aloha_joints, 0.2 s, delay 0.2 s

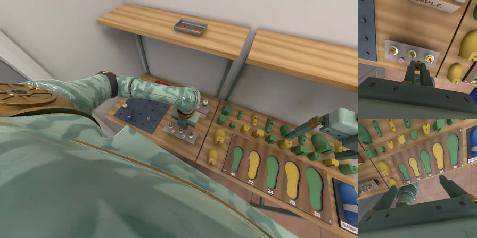R joints 98 55 -93 117 127 -108 96, 405 -242 292, 0 0 -100, 0 -100 0, 110. L joints 50 42 -76 120 92 -113 117, 335 158 109, 0 1 -100, 11 -99 -1, 14. Torso joints 435. Base. Head 32 59. Camera 94 36 631, 43 27 -86, 54 -84 0
[0.881, 0.724, -1.321, 2.095, 1.607, -1.968, 2.041, 0.12, 1.704, 0.963, -1.630, 2.038, 2.217, -1.890, 1.680, 1.00, 0.435, 0.000, 0.000, 0.000, 0.566, 1.034]

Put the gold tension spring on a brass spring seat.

[0.893, 0.590, -1.354, 1.995, 1.581, -1.976, 2.078, 0.08, 1.704, 0.964, -1.629, 2.038, 2.217, -1.889, 1.679, 1.00, 0.435, 0.000, 0.000, 0.000, 0.566, 1.034]
